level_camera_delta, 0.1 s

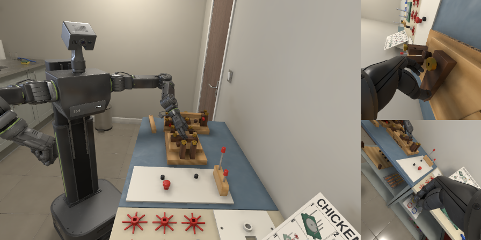R -364 396 501, 0 100 0, 95 0 31, 0, tips 12 36 103, 20 42 105, 5 43 105, -9 35 51, -18 34 46. L 72 519 974, 59 81 7, -12 0 99, 47, tips 11 -8 104, 20 -69 105, 5 -68 106, -9 -36 47, -19 -35 43. Base. Camera 1469, 4 41 91, 100 -10 0

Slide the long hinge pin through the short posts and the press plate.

R500500500t501503500i499498499m500499500r500500500l500500500 L500459500500500500514t501506500i500492500m500493500r501503504l501502505 B500500500
